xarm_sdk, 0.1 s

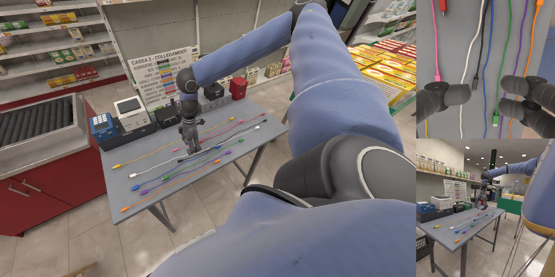R 569 -255 126, 0 11 -99, -100 10 1, 32, tips 0 -28 159, 15 26 160, -15 26 160. Base. Head -36 50. Camera 119 -53 771, 52 -38 -77, -59 -81 0
arm.set_servo_cartesian([569.2, -255.4, 125.8, 179.3, 6.5, -95.8])
arm.set_gripper_position(176)
arm.move_thumb(0.0, -28.0, 158.7)
arm.move_index(15.2, 26.1, 160.3)
arm.move_middle(-15.2, 26.1, 160.3)
base.move(0.0, 0.0, 0.0)
head.move(-36.1, 49.7)

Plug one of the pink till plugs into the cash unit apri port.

arm.set_servo_cartesian([571.3, -258.7, 127.4, 179.4, 5.9, -95.8])
arm.set_gripper_position(177)
arm.move_index(15.2, 26.2, 160.3)
arm.move_middle(-15.2, 26.2, 160.3)
